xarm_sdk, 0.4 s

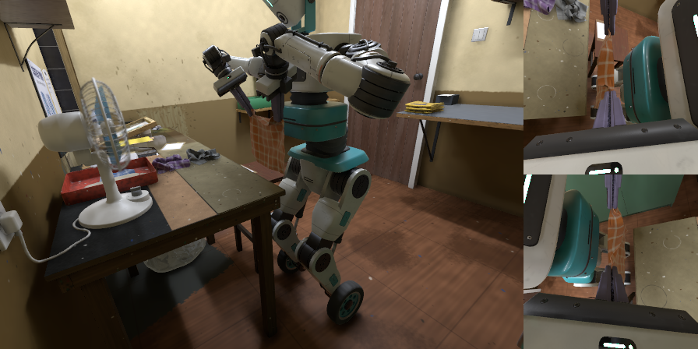R 222 -129 991, -33 46 -82, 90 -11 -42, 3. L 223 54 993, -33 -46 -83, -90 -12 42, 2. Base. Camera 714 744 1134, -47 -79 -38, -84 53 -6
right.set_servo_cartesian([222.4, -129.2, 991.2, -152.7, -22.3, 72.0])
right.set_gripper_position(17)
left.set_servo_cartesian([223.1, 54.4, 993.5, 152.8, -21.8, -71.9])
left.set_gripper_position(16)
base.move(0.0, 0.0, 0.0)

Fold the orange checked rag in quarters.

right.set_servo_cartesian([230.2, -129.6, 943.6, -152.7, -21.5, 71.3])
right.set_gripper_position(25)
left.set_servo_cartesian([230.8, 54.0, 946.2, 152.8, -21.0, -71.2])
left.set_gripper_position(25)
base.move(-0.2, 0.0, 0.0)
